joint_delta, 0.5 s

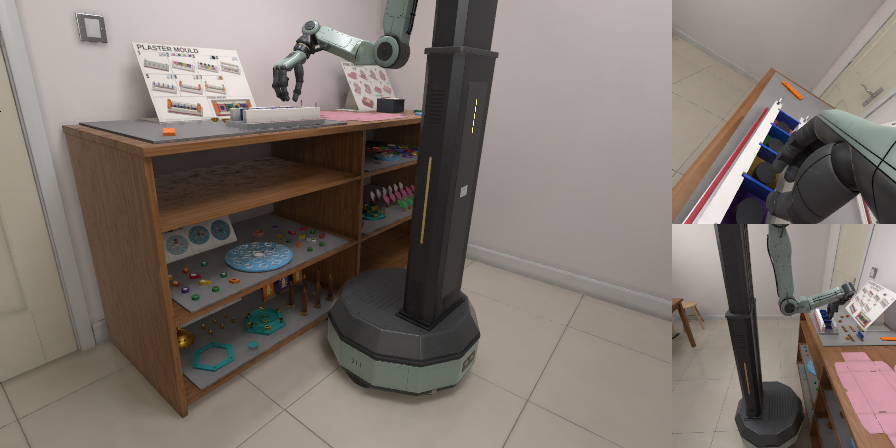R joints -7 2 107 40 -99 -66, 442 184 986, -6 6 -100, 11 99 5, 23, tips 20 34 149, 31 76 150, 8 76 150, -13 48 80. Torso joints 826. Base. Camera -679 1173 1045, 62 -70 -35, -74 -67 2

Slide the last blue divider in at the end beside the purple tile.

R555485519419633669498t500502500i500500500m500500500r500500500
